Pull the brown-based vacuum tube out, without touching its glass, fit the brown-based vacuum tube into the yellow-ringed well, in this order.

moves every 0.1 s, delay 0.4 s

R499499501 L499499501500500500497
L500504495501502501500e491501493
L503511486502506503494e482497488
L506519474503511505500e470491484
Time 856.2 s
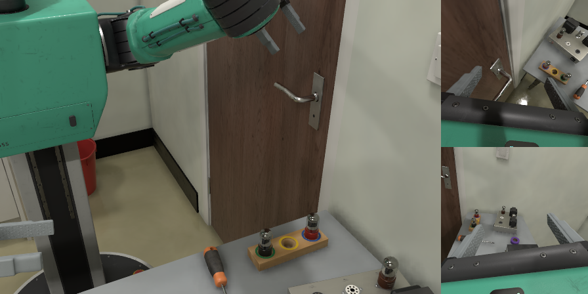C532 R444606361597507523524464410110e322656383 L541590508559573467439513422110e508546435

L508526464504515507494e461484484
L509530458503516507500e465490484
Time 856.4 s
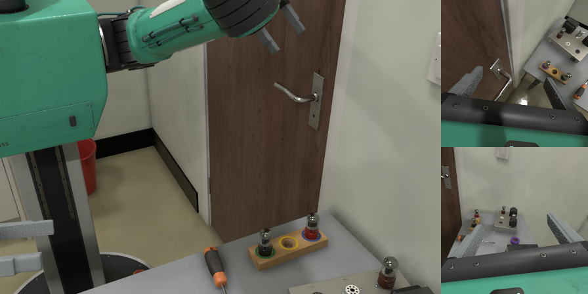C532 R444606361597507523524464410110e322656383 L541590508559574467439514422107e508546435

L509531455500515505493e477506483
L510532454497514503500e486517483
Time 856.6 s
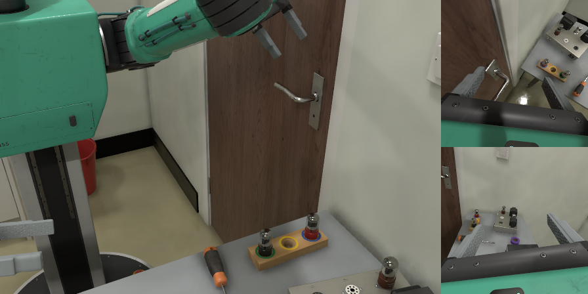C532 R444605361597507523524464410110e322656383 L542593504555576465434513426101e505545433

L511532454495513502493
L510531454493511500500
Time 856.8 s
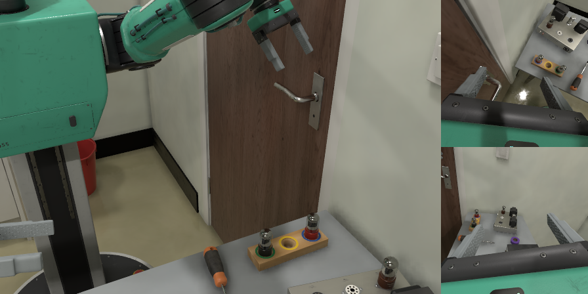C532 R444606361597507523524464410110e322656383 L544600496546580461426511434095e498542430

L510530453490509498492
L510530454488507497500
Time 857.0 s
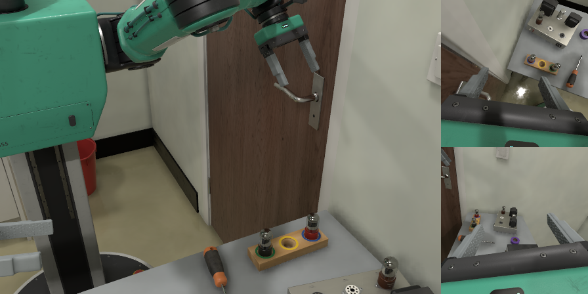C532 R444606361597507523524464410110e322656383 L546607486539581456419508442088e493542427

L512530454487506496492
L513530455486504494500
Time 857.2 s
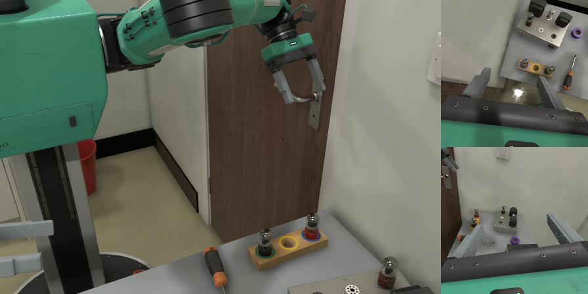C532 R444606361597507523524464410110e322656383 L548613477534580450414505450081e491546425

L514531456485502493493
L515532458485500493500
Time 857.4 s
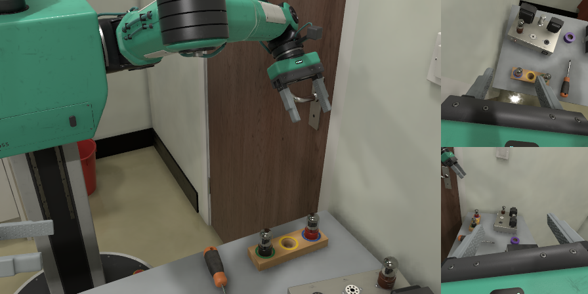C532 R444606361597507523524464410110e322656383 L550620466532575442411503455073e490549422

L516532460487499494500
L519533462489497494500
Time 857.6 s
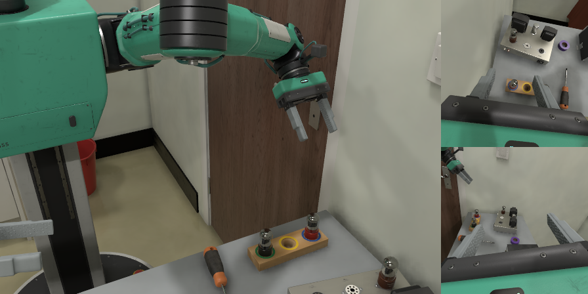C532 R444606361597507523524464410110e322656383 L553627457531569434409501458065e490552421

L521535464491496495500
L523537467495495497500
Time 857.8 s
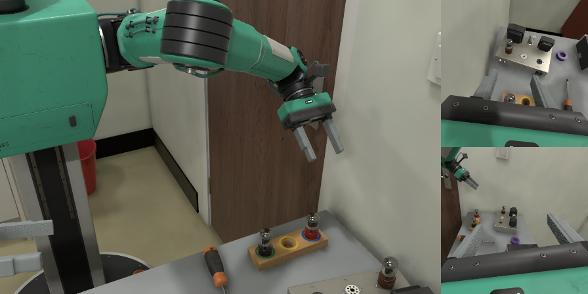C532 R444606361597507523524464410110e322656383 L557635445534557426409501459058e492557420

L525538471499494500500e504521497
L525538475503494502500e504519498
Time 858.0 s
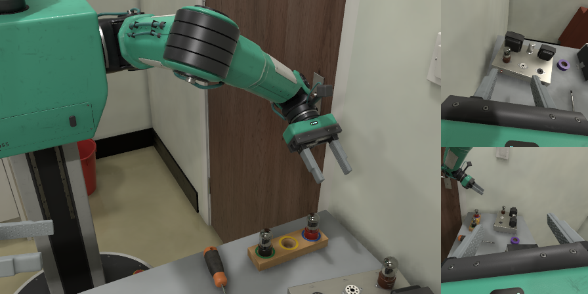C532 R444606361597507523524464410110e322656383 L559640439536552422409501459058e493559420

L524536480505494504500
L521530485507494505500
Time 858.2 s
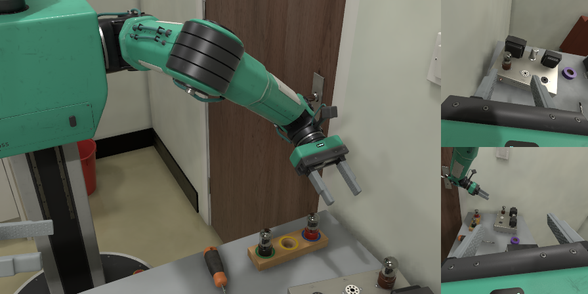C532 R444606361597507523524464410110e322656383 L564648431540546421410502456058e494564419

L518524490507495505500e497516496
L512514495505497503500e496515496
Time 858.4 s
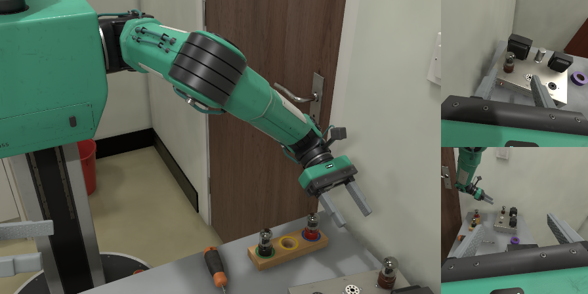C532 R444606361597507523524464410110e322656383 L569657424543546422412501452058e495569418

L505506499e496509497
Le497503498
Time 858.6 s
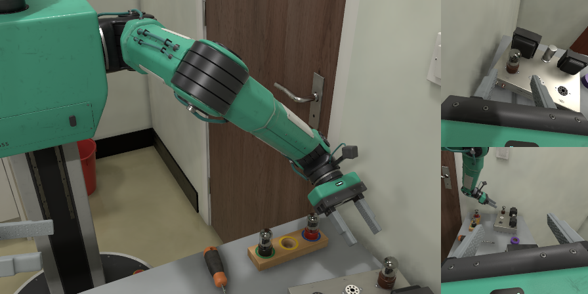C532 R444606361597507523524464410110e322656383 L574664420544551426414500449058e496572418

hold
L500498501500500500497
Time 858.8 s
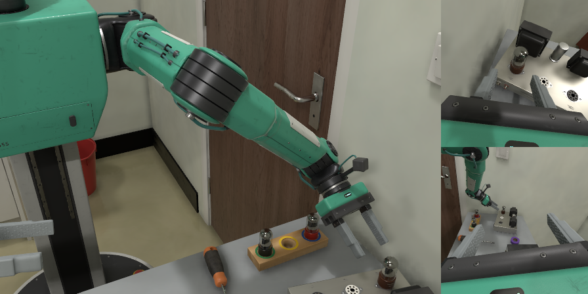C532 R444606361597507523524464410110e322656383 L577669418544556430415500447058e495575417

L501501495500500500497
L502502486500500500495e493507496
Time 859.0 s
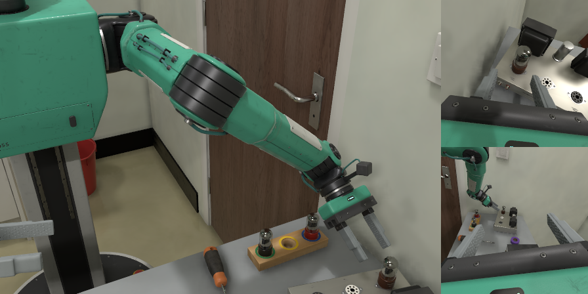C532 R444606361597507523524464410110e322656383 L578670417544557431416500446058e495577417

L504506480e490512494
L507509480500500500496e492518495
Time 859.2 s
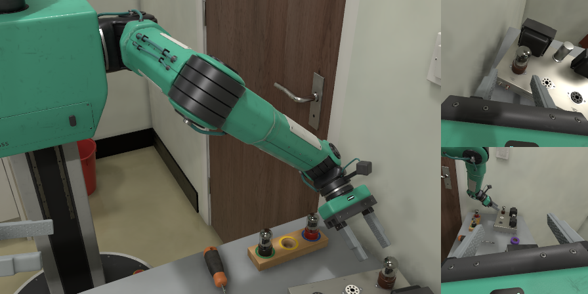C532 R444606361597507523524464410110e322656383 L578670418544557431416500446055e494577417

L508509483e495517497
L507508487e499513499
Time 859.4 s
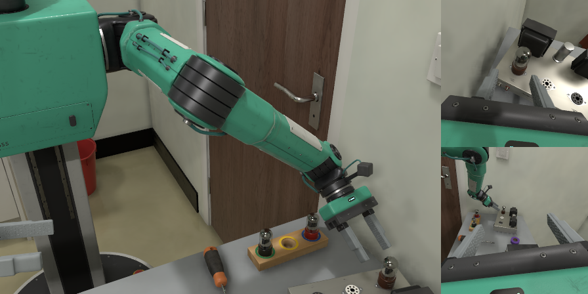C532 R444606361597507523524464410110e322656383 L578670416544557431416500446050e494577417

L505505491e501507500
L503503496e501506500
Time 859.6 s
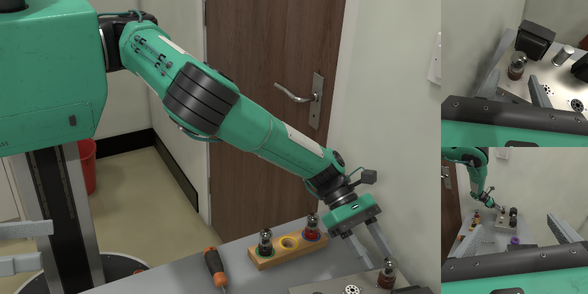C532 R444606361597507523524464410110e322656383 L579672411544557431416500446046e492580415

L501503499
L500500499500500500497
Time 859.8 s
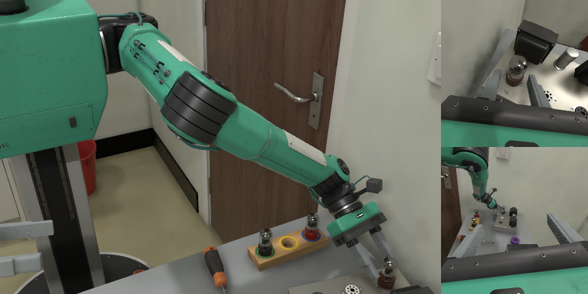C532 R444606361597507523524464410110e322657382 L581674408544557431416500446046e491583415

L499499500500500500497
L499498500500500500460
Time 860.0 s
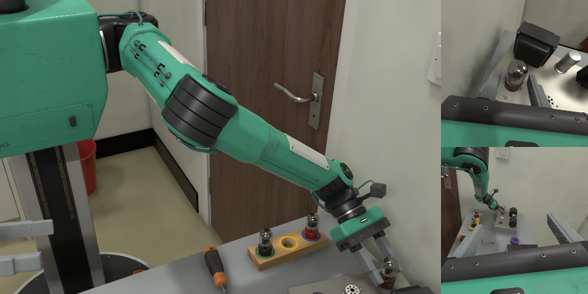C532 R444605361597507523524464410110e322656383 L582675406544557431416500446046e491584415

L500498501500500500460
L500499501500500500490
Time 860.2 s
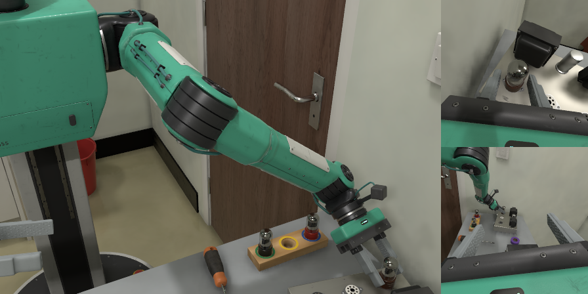C532 R444606361597507523524464410110e322656383 L582676406544557431416500446043e491586415

L499497501500500500490
L499494501500500500490
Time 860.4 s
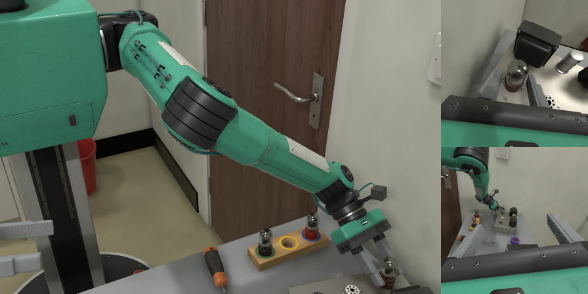C532 R444606361597507523524464410110e322656383 L582676406544557431416500446031e491585415

L499491501
L499487501
L499484501
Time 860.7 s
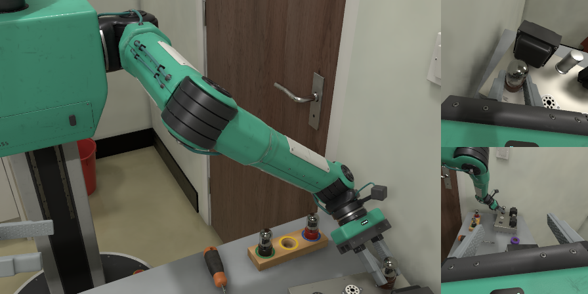C532 R444606361597507523524464410110e322656383 L582676406544557431416500446030e491585415

L499481501
L499479501
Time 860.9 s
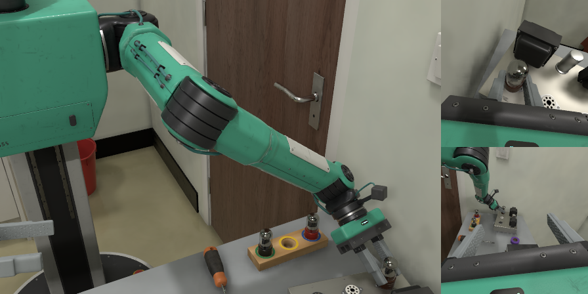C532 R444606361597507523524464410110e322656383 L582676406544558431416500446030e491585415

L498485502
L500488501
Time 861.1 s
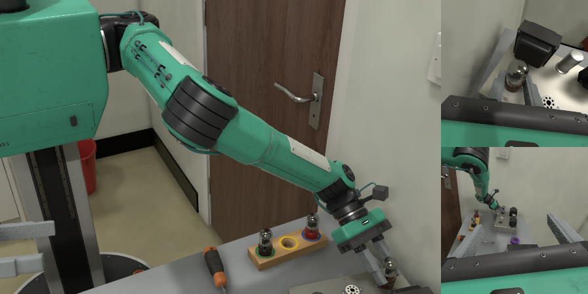C532 R445606361597507523524464410110e322656383 L582675406543559432416499446030e491584414

L500487501
L499489501
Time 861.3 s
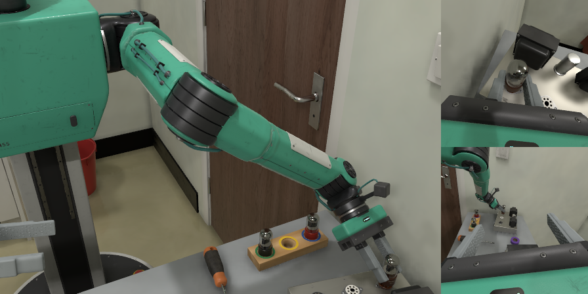C532 R444605361597507523524464410110e322656383 L583672405544558431416499446030e491582414

hold
hold
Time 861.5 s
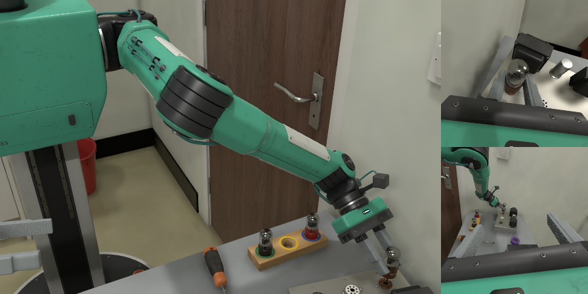C532 R444605361597507523523464410110e322656383 L582668406544557431416500446030e490580414

hold
hold
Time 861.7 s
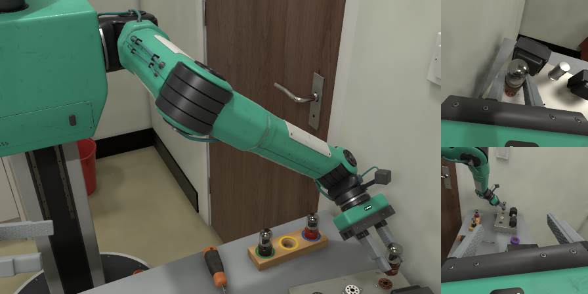C532 R444606361597507523524464410110e322656383 L582666406544557431416500446030e489578414

hold
L499498502
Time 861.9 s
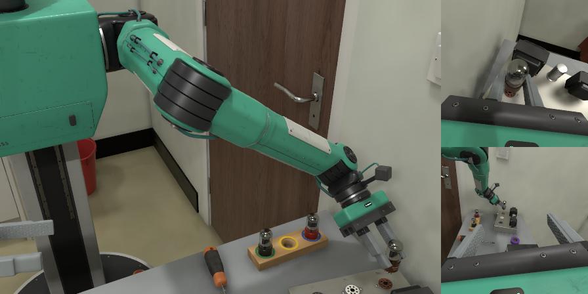C532 R444606361597507523524464410110e322656383 L582665406544557431416500446030e489577414

hold
hold
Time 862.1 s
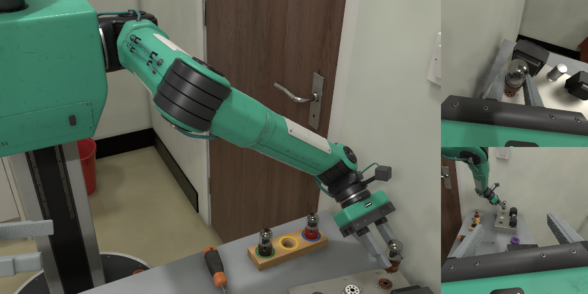C532 R444606361597507523524464410110e322656383 L582665406544558431416500446030e489577414

hold
L491499508500501500500
L481499516500502500500
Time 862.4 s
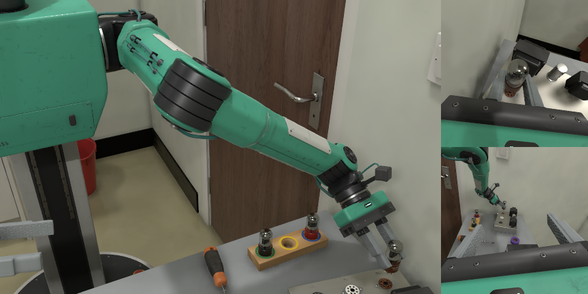C532 R444606361597507523524464410110e322656383 L582665406544558431416500446030e489577414

L472499523500503500500
L467499527500503500500
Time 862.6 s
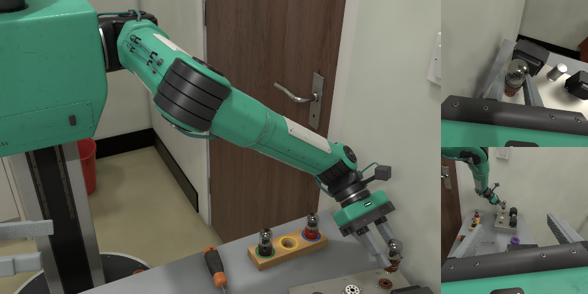C532 R444606361597507523524464410110e322656383 L582665406544558431416500446030e489577414

L465500529500503500500e494499498
L465500530500504500500
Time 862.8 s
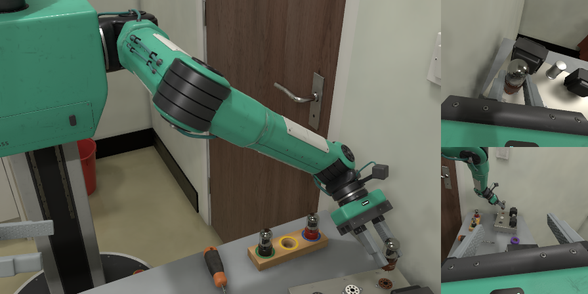C532 R444606361597507523524464410110e322656383 L579665409543558431415500447030e488577414

L465500529499504500500
R500499501 L465500530500504500500
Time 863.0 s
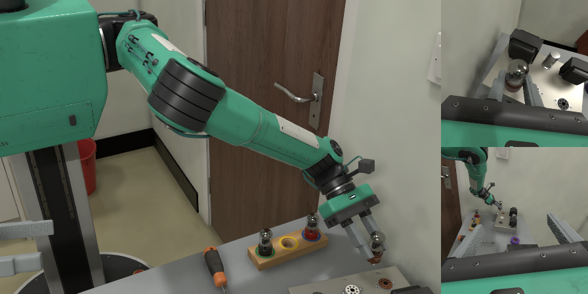C532 R444606361597507523524464410110e322656383 L572664414542558430414500449030e486577413

L465500530500504500500
L465501530500504500500
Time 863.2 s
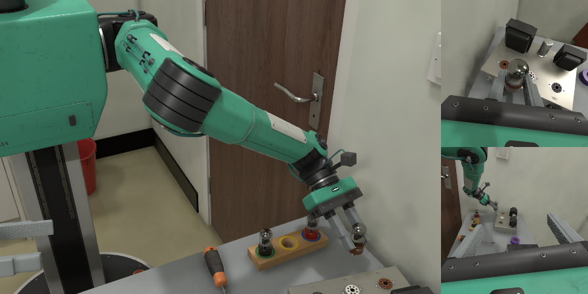C532 R444606361597507523524464410110e322656383 L567664419541557429413500450030e485577413

L466505529500504500500
L468510527500503500500
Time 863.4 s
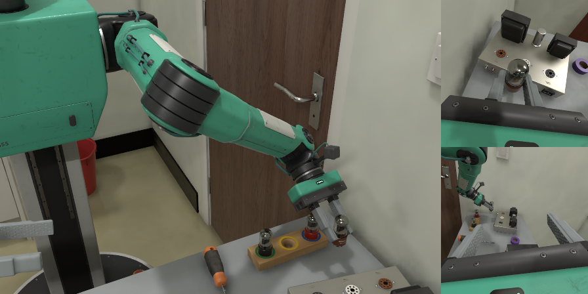C532 R444606361597507523524464410110e322656383 L559664425539557428412500453030e484577412

L475518522499502500500
L483524515
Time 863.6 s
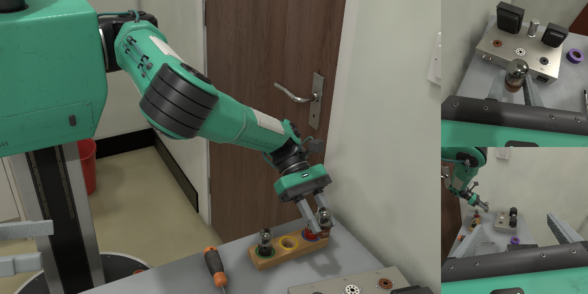C532 R444606361597507523524464410110e322656383 L552664431537557427411501455030e484579412

L491525508
L496522504
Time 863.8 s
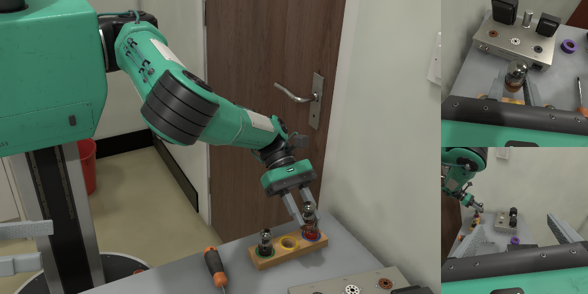C532 R444606361597507523524464410110e322656383 L545666437536557426410501457030e484582412

L499517502
L499511501
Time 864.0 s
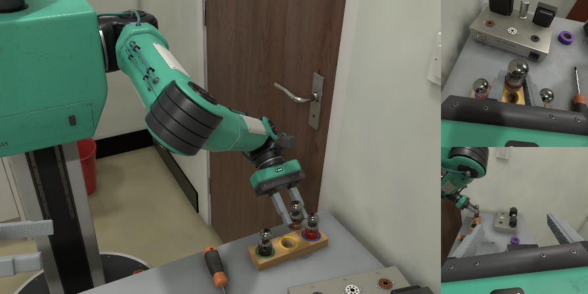C532 R444606361597507523524464410110e322656383 L540670441535557425409501458030e485587412

L499505501
hold
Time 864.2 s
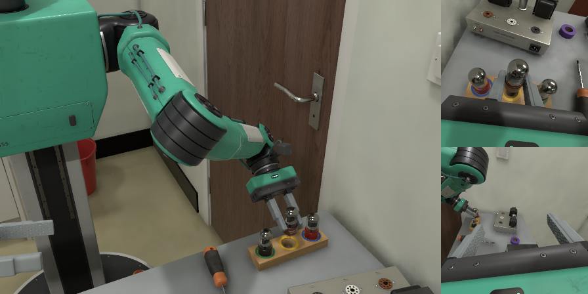C532 R444606361597507523524464410110e322656383 L539675442535557425409501458030e487592413

hold
hold
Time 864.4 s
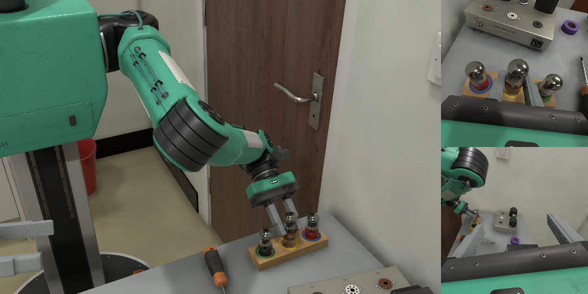C532 R444606361597507523524464410110e322656383 L539679442535557425409500458030e488596414

L501503499
L501507499e503501501
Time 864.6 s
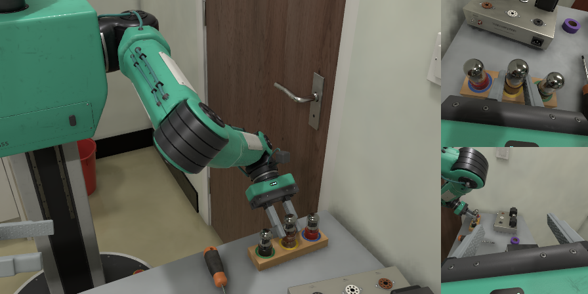C532 R444606361597507523524464410110e322656383 L539679442535557425409501458030e488596414

L500509499
L500508500
L500507501
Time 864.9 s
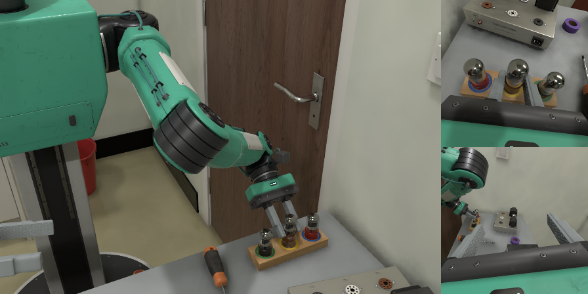C532 R444606361597507523524464410110e322656383 L539680442535557425409501458030e488596414

L500505501
L500505501
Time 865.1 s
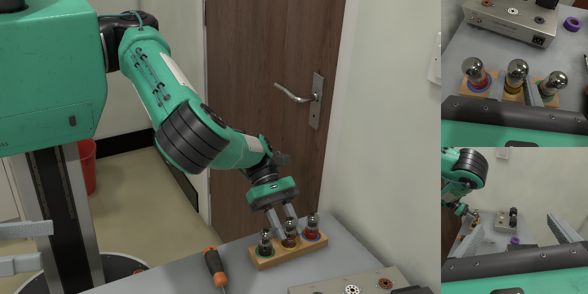C532 R444606361597507523524464410110e322656383 L539682442535557425409501458030e488597414

L500505501502500501500
hold
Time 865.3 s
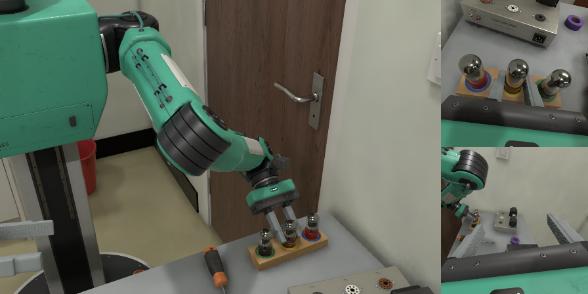C532 R444606361597507523524464410110e322656383 L539683442535556425409501458030e489598414

hold
L500502500
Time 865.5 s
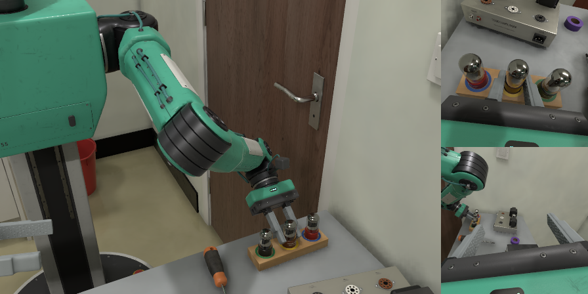C532 R444605361597507523523464410110e322656383 L539683442535555424409501458030e489598414

L500500501
L500499501
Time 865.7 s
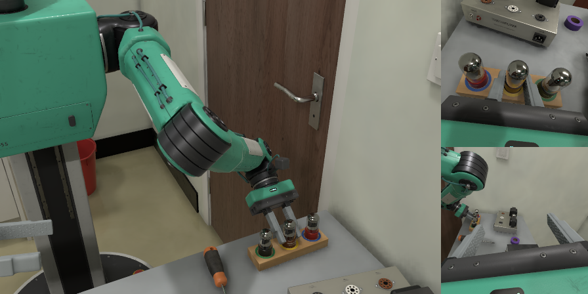C532 R444606361597507523523464410110e322656383 L539683442535556425409501458030e489599414

hold
L499501502501500501500
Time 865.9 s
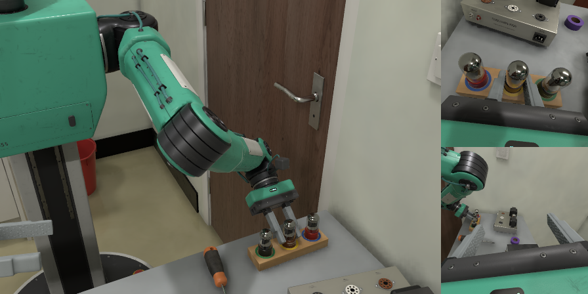C532 R444606361597507523524464410110e322656383 L539683442535556425409501458030e489598414

L499502502502500501500
L500503501503500501500
